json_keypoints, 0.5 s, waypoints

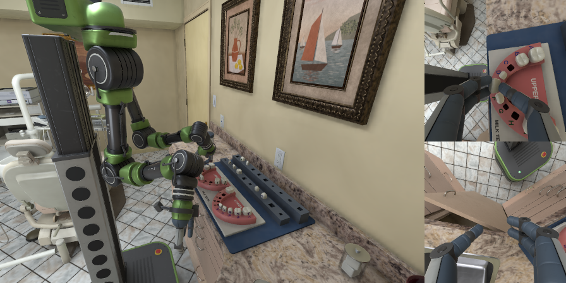R 204 -478 131, 0 1 -100, 49 87 0, 41, tips 0 -29 146, 12 28 146, -12 28 147. L 412 -26 127, -14 46 -88, 97 -14 -22, 10, tips 0 14 144, 12 -13 146, -12 -14 146. Base. Camera 108 -921 634, 35 86 -37, 93 -38 1
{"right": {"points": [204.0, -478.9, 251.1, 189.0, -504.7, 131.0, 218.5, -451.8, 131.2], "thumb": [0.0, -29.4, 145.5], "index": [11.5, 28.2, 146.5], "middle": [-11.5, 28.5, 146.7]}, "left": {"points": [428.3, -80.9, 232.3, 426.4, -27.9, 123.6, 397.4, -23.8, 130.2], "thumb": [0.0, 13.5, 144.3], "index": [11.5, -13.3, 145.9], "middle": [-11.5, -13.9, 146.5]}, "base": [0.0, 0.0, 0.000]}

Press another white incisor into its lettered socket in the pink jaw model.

{"right": {"points": [203.5, -478.6, 251.0, 189.1, -504.8, 130.9, 218.6, -451.8, 131.1], "thumb": [0.0, -28.7, 145.1], "index": [11.5, 28.4, 146.5], "middle": [-11.5, 28.1, 146.0]}, "left": {"points": [428.6, -82.5, 211.6, 421.0, -29.5, 103.7, 401.9, -26.0, 108.6], "thumb": [0.0, -2.3, 137.3], "index": [11.5, -0.6, 140.8], "middle": [-11.5, 0.8, 140.4]}, "base": [0.0, -0.7, 0.000]}
